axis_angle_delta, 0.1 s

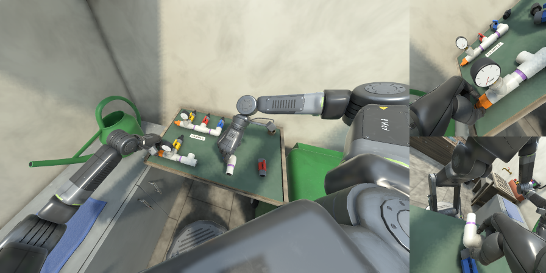R 318 -233 101, 0 0 -100, -52 85 0, 19, tips 15 23 124, 15 68 125, 7 45 62, -10 43 56, -22 42 51. L 497 51 39, 0 0 -100, -75 66 0, 6, tips 15 -31 124, 16 -59 126, 6 -45 62, -10 -43 56, -22 -41 51. Base. Head -20 49. Camera 66 -28 598, 61 -23 -76, -35 -94 0

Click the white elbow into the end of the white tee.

right position: 0.3 1.0 -0.2; rotation: 0.00 0.00 -1.00 16.0; gripper: 0.4; thumb: 0.1 1.7 -0.4; index: 0.2 -1.6 -0.5; middle: 0.0 0.0 0.0; ring: -0.1 -0.1 0.0; little: 0.1 -0.1 0.1
left position: 0.0 0.0 0.0; gripper: 0.0; thumb: 0.2 -1.7 -0.6; index: 0.3 1.7 -0.6; middle: 0.0 0.0 0.0; ring: 0.0 0.0 0.0; little: 0.0 0.0 0.0
